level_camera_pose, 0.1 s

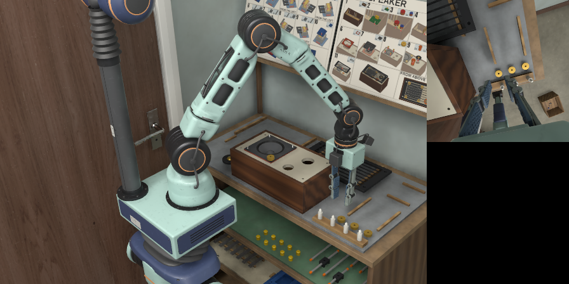R 312 980 1302, -1 100 0, 65 1 -76, 37. Base. Camera 1090, -4 51 86, 100 7 0
R578745576499600500565501424037 B500500500

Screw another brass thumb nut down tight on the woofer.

R578754575500600500566500424037
